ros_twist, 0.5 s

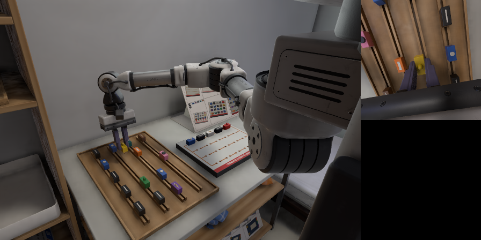R 745 88 81, -19 0 -98, 1 100 0, 17. Base. Camera 96 345 522, 70 -56 -45, -61 -79 2

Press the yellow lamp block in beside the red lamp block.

twist: {linear: {x: -0.046, y: -0.185, z: 0.054}, angular: {x: 0.00, y: 0.01, z: -0.60}}
gripper: {position: 0.000}
cmd_vel: {linear: {x: 0.000, y: 0.000}, angular: {z: 0.000}}
